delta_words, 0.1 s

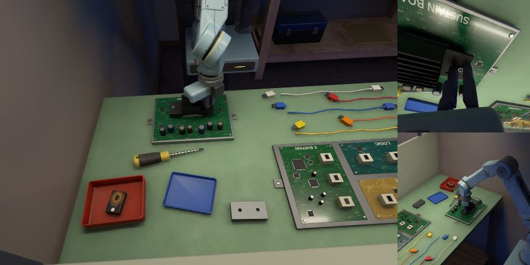R 21 519 514, 0 100 0, 83 0 55, 9. Camera 570, -2 79 61, 100 3 0

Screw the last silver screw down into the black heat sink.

R right 1 near 3 cw 29 close 9
